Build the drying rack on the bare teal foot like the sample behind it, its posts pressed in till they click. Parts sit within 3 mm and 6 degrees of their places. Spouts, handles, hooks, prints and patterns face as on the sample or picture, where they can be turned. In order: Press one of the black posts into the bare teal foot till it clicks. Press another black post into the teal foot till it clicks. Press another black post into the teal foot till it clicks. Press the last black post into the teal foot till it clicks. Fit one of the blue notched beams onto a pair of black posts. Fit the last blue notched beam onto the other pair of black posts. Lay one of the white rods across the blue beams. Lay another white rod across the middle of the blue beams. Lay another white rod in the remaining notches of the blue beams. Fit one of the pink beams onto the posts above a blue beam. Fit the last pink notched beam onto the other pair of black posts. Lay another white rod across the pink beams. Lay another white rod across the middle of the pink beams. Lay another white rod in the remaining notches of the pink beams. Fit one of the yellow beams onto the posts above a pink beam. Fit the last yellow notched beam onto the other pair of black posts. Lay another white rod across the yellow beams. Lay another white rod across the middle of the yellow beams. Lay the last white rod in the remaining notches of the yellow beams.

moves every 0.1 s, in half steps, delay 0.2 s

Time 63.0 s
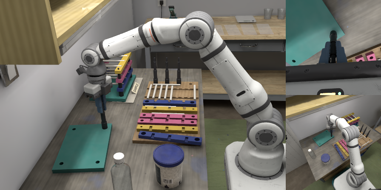C529 R452653496500600500551500586011e539568471

hold
hold
R503502499500500500500
R508494497
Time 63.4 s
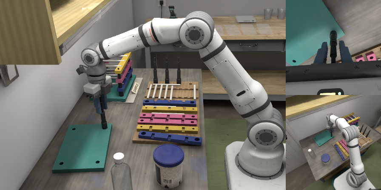C529 R452652496500600500552500585026e538568471

R515484491
R524472485
R531464483500500500517
R537468496
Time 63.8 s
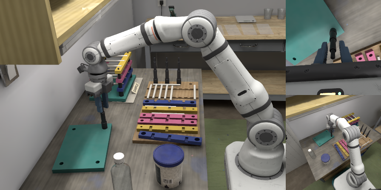C529 R455649494500600500552500586026e542566470

R540480513
R553492539500500500500
R568498559502500501500
R580500572501500503500
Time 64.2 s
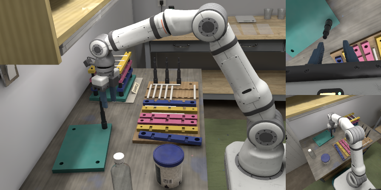C529 R463644497500600500552500586043e550561470

R582502578503500503500
R582504582503500503500
R583506585503500503500
R581508584
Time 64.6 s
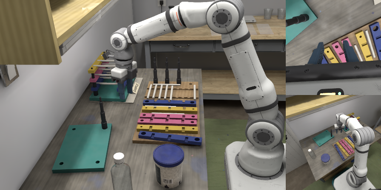C529 R480644512497600501552500586043e562556472

R581508584504500502500
R581508584504500502500
R581508584503500503500
R580508586503500503500
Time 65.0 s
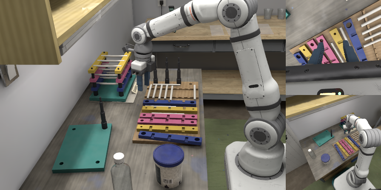C529 R497645530495600503552500586043e570554475

R579508588503500503500
R578508587503500503500
R578510585503500503500
R578510587504500502500
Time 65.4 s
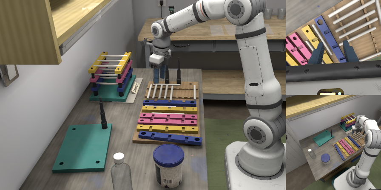C529 R514646548492600504551501586043e575554479

R577510589504500502500
R576510590503500503500
R575510588503500503500
R567510582
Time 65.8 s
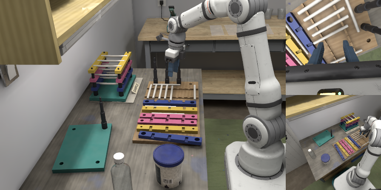C529 R530648566489599505551501586043e578555486

R554512570
R536510551
R521506531502500501500
R509504515
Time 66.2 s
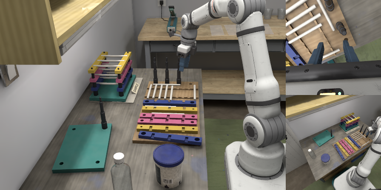C529 R542649580488599506551501586043e580558495

hold
hold
hold
hold
R494504504
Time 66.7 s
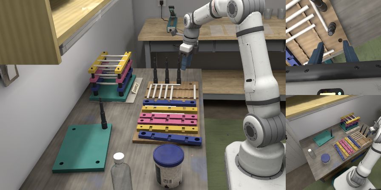C529 R543650582488599507551501586043e580559496

R485508509
R471516516
R462520521
R465518520
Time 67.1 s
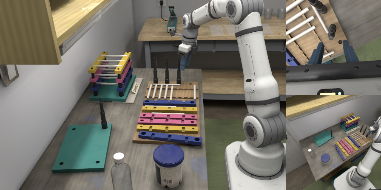C529 R540651584488599507551501586043e579560498

R478512514
R490506507
hold
hold
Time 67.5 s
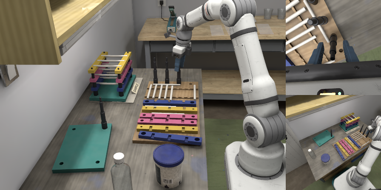C529 R535653587488599507551500586043e576563502

R500502500500500500460
R500502500500500500460
R500502500500500500460
R500502500500500500460
hold
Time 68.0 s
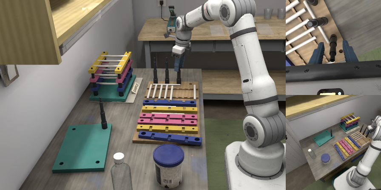C529 R535653587488599507551500586033e576563502

hold
hold
hold
hold
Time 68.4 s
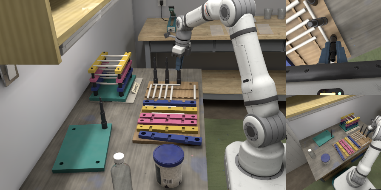C529 R535653587488599507551500586011e576563502

hold
R500492500
R499478497
R493460495
R486452487
R464452473
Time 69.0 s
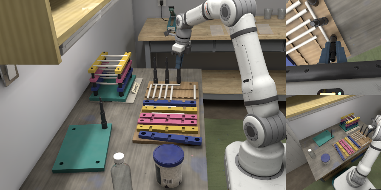C529 R534649587488599507551500586011e576562501

R441460454
R422474439
R414482433500498500500
R411490430
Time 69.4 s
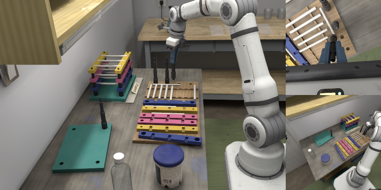C529 R523640578488599507551500586011e574559495

R411494430
R410498432
R410498432
R410502432499498502500
